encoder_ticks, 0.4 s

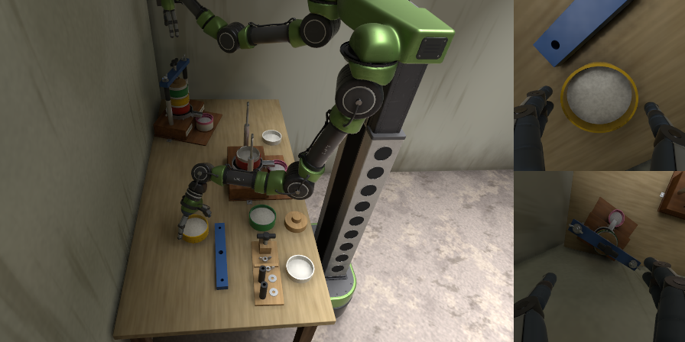R joints 33 65 61 -23 -92 -150, 661 -642 514, 0 0 -100, -34 94 0, 124, tips 0 -71 146, 12 70 147, -12 70 147. L joints -18 10 77 -38 -73 -108, 555 136 54, 0 0 -100, 67 74 0, 126, tips 0 74 145, 12 -73 146, -12 -73 146. Torso joints 649. Base. Camera 454 1000 1135, -11 -73 -68, -99 10 6
2418,2793,2737,1783,1000,340,124,0,-71,146,12,70,147,-12,70,147,1845,2167,2928,1617,1221,821,126,0,74,145,12,-73,146,-12,-73,146,649,0,0,2048

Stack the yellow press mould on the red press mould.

2418,2793,2737,1783,1000,339,124,0,-71,146,12,70,146,-12,70,147,1844,2170,2899,1611,1242,839,126,0,74,145,12,-73,146,-12,-73,146,649,0,0,2048
